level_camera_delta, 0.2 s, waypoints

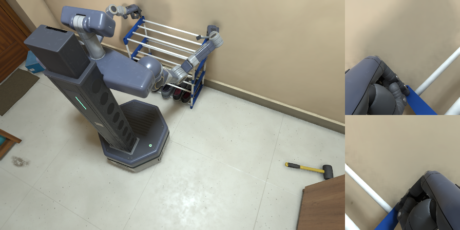R 196 975 1149, -6 89 46, 7 -45 89, 0, tips 22 44 81, 17 48 125, 6 43 75, -10 40 66, -23 38 60. L -295 976 1387, 40 89 23, -67 45 -59, 0, tips 21 -44 81, 17 -49 125, 6 -44 74, -10 -40 66, -22 -39 60. Base. Camera 1586, -5 88 48, 100 5 0

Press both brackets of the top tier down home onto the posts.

R500506500499500500500t501500500i500499501m500500500r500500500l500500500 L500507500499500501500t500500500i499501500m500500500r500500500l500501501 B500500500
